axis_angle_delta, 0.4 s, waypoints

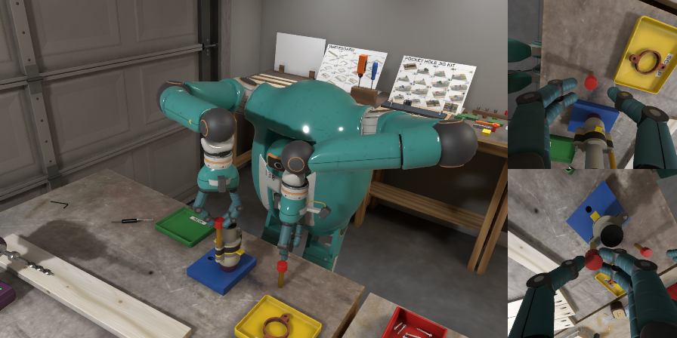R 495 27 190, -1 0 -100, -76 64 1, 15, tips 0 -17 145, 12 16 146, -12 14 145. L 411 171 130, 0 0 -100, 98 21 0, 41, tips 0 30 145, 12 -29 147, -12 -29 147. Base. Camera 1101 511 721, -75 -48 -45, -56 83 4

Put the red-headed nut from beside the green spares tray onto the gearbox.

right position: -0.2 -0.1 -0.1; rotation: -0.01 0.00 -1.00 55.2; gripper: 0.0; thumb: 0.0 1.7 -0.7; index: 0.0 -1.3 -0.5; middle: 0.0 -1.0 -0.3
left position: 0.0 0.0 0.0; gripper: 4.2; thumb: 0.0 0.0 0.0; index: 0.0 0.0 0.0; middle: 0.0 0.0 0.0
base: 0.0 0.0 0.0
